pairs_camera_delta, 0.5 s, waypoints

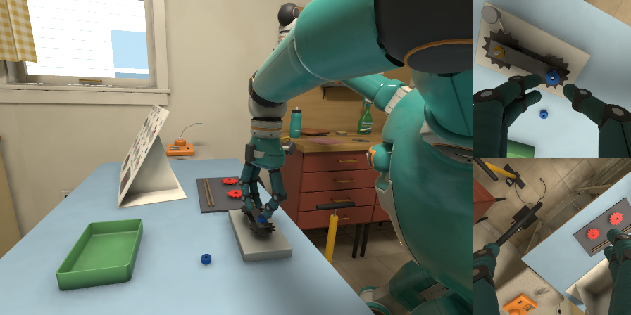R 168 -253 869, -3 97 26, -42 22 -88, 126, tips 0 -75 146, 12 74 147, -12 74 147. L 50 100 491, -4 97 25, 55 23 -80, 26, tips 0 22 145, 12 -21 146, -12 -21 147. Base. Camera 318, 3 -97 -26

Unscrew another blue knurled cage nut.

R: position x=+0 y=+0 z=+0 | L: position x=+5 y=+6 z=+4 rotation rx=-0.3 ry=+6.2 rz=+1.7 grip=-1 thumb thumb_x=+0 thumb_y=+0 thumb_z=+0 index index_x=+0 index_y=+0 index_z=+0 middle middle_x=+0 middle_y=+0 middle_z=+0 | base forward=+0 left=+0 turn_left=+0.0
